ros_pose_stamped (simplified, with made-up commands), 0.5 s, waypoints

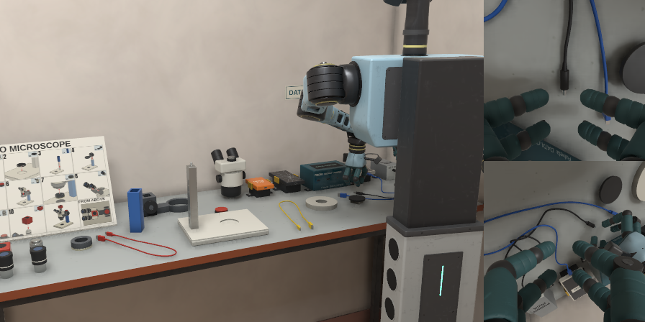R 422 -179 154, 28 32 -91, 10 93 36, 17, tips 18 -17 131, 19 17 131, -19 17 131, -19 -17 131. L 497 -37 29, 1 2 -100, -78 63 0, 27, tips 19 21 109, 19 -21 108, -19 -22 109, -19 21 109. Base. Camera -1223 687 607, 95 -17 -25, -17 -98 -1
right_pose: {position: {x: 0.4221, y: -0.1793, z: 0.1540}, orientation: {x: 0.075, y: 0.973, z: 0.175, w: 0.129}}
right_gripper: {position: 0.0174}
right_thumb: {thumb_x: 0.0182, thumb_y: -0.0171, thumb_z: 0.1308}
right_index: {index_x: 0.0186, index_y: 0.0165, index_z: 0.1309}
right_middle: {middle_x: -0.0186, middle_y: 0.0170, middle_z: 0.1307}
right_ring: {ring_x: -0.0186, ring_y: -0.0167, ring_z: 0.1308}
left_pose: {position: {x: 0.4967, y: -0.0372, z: 0.0293}, orientation: {x: -0.431, y: 0.902, z: 0.005, w: 0.008}}
left_gripper: {position: 0.0266}
left_thumb: {thumb_x: 0.0185, thumb_y: 0.0214, thumb_z: 0.1086}
left_index: {index_x: 0.0186, index_y: -0.0214, index_z: 0.1085}
left_middle: {middle_x: -0.0186, middle_y: -0.0216, middle_z: 0.1087}
left_ring: {ring_x: -0.0186, ring_y: 0.0215, ring_z: 0.1087}
base: {forward: 0.0000, left: 0.0000, turn_left: 0.000}

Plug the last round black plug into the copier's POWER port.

right_pose: {position: {x: 0.4220, y: -0.1795, z: 0.1541}, orientation: {x: 0.075, y: 0.973, z: 0.175, w: 0.128}}
right_gripper: {position: 0.0178}
right_thumb: {thumb_x: 0.0181, thumb_y: -0.0170, thumb_z: 0.1308}
right_index: {index_x: 0.0186, index_y: 0.0167, index_z: 0.1310}
right_ring: {ring_x: -0.0186, ring_y: -0.0171, ring_z: 0.1308}
left_pose: {position: {x: 0.4981, y: -0.0369, z: 0.0116}, orientation: {x: -0.426, y: 0.905, z: -0.001, w: 0.013}}
left_gripper: {position: 0.0181}
left_thumb: {thumb_x: 0.0185, thumb_y: 0.0165, thumb_z: 0.1066}
left_index: {index_x: 0.0186, index_y: -0.0147, index_z: 0.1056}
left_middle: {middle_x: -0.0186, middle_y: -0.0136, middle_z: 0.1057}
left_ring: {ring_x: -0.0186, ring_y: 0.0135, ring_z: 0.1057}
